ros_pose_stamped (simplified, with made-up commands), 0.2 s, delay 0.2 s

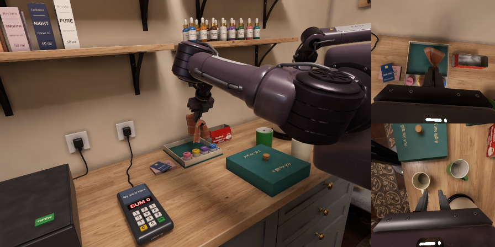R 424 -282 222, 0 14 -99, 100 0 0, 25. L 692 68 181, 46 0 -89, 0 -100 0, 4. Base. Camera -105 563 478, 83 -45 -32, -50 -86 -8
right_pose: {position: {x: 0.4241, y: -0.2815, z: 0.2222}, orientation: {x: -0.706, y: -0.705, z: -0.049, w: 0.049}}
right_gripper: {position: 0.0253}
left_pose: {position: {x: 0.6917, y: 0.0680, z: 0.1810}, orientation: {x: 0.971, y: -0.001, z: 0.239, w: 0.002}}
left_gripper: {position: 0.0038}
base: {forward: 0.0000, left: 0.0000, turn_left: 0.000}

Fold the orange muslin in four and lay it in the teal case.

right_pose: {position: {x: 0.4239, y: -0.2820, z: 0.2221}, orientation: {x: -0.706, y: -0.705, z: -0.049, w: 0.049}}
left_pose: {position: {x: 0.7446, y: 0.0213, z: 0.1508}, orientation: {x: 0.970, y: 0.006, z: 0.244, w: 0.000}}
left_gripper: {position: 0.0062}
base: {forward: -0.0001, left: 0.0001, turn_left: 0.000}
